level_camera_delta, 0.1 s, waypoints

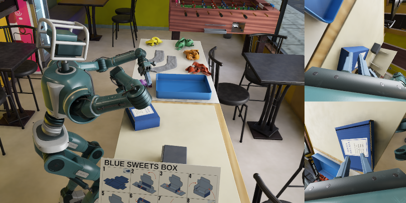R -73 809 1273, 42 89 18, -82 46 -35, 30. L 5 818 1503, 30 64 -71, 26 -77 -59, 16. Base. Camera 964, 2 54 84, 100 -3 0

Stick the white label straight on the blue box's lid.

R537528513489505530500 L500500500500500500500 B500500500
